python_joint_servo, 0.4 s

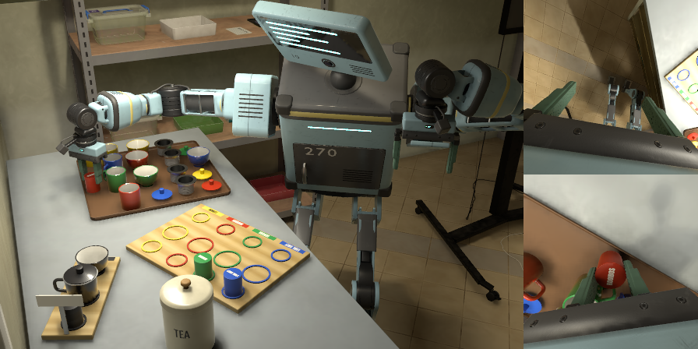R joints -38 57 79 84 78 -95 -23, 156 -761 814, 0 0 -100, -26 -97 1, 43. L joints 149 48 -82 119 -60 105 -104, 391 202 1058, 0 0 -100, 0 -100 0, 110. Torso joints 327. Base. Camera 1619 42 1654, -87 -16 -46, -17 98 0
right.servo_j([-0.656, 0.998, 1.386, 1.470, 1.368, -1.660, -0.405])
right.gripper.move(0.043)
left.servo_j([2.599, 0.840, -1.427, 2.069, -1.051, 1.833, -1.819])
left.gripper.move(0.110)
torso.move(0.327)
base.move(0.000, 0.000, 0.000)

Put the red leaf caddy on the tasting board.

right.servo_j([-0.661, 1.025, 1.513, 1.603, 1.391, -1.811, -0.228])
right.gripper.move(0.033)
